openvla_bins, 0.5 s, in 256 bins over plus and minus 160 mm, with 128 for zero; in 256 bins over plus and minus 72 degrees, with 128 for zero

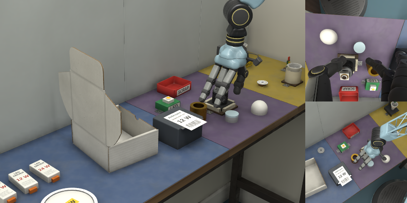R 264 -32 1735, -2 90 44, -69 31 -66, 57, tips 0 -41 176, 30 114 165, 0 39 178, -30 114 166. Camera 820, 1 -90 -44

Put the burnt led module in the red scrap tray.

113 86 164 128 129 129 96 128 128 128 128 131 126 128 128 128 128 130 126
